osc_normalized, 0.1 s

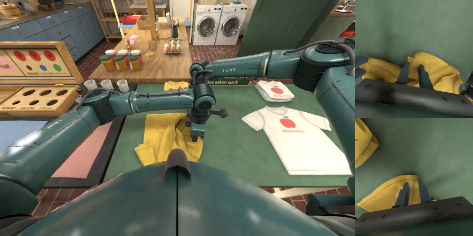R 494 -72 37, -13 5 -99, -32 -95 -1, 24. L 370 -74 32, 0 0 -100, -99 14 0, 24. Base. Head 0 50. Camera 107 0 463, 64 0 -77, 0 -100 0

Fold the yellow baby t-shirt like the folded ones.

[-0.002, 0.001, -0.020, 0.000, 0.002, -0.009, 0.57, 0.002, 0.000, -0.020, 0.000, 0.000, 0.000, 0.57, 0.000, 0.000, 0.000, 0.000, 0.000]
